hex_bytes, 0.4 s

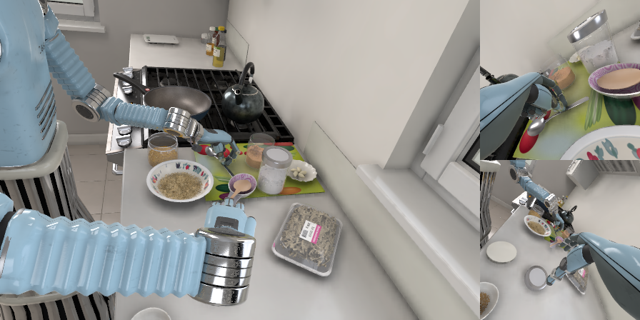R 20 472 372, 0 100 0, 10 0 100, 104, tips 22 55 131, 26 174 119, 6 176 124, -13 172 118, -28 156 103. L 35 638 880, 8 100 -3, -81 5 -59, 0, tips 17 -86 124, 25 -97 127, 7 -97 126, -10 -64 61, -21 -61 54. Camera 1583, 8 58 81, 99 -14 0

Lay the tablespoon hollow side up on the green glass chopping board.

80080080080080080009A800800800800800800800800800800800800800800800800800800800800800C0F7FA88680F8097AB80A8017AD80780580582D7FC800835
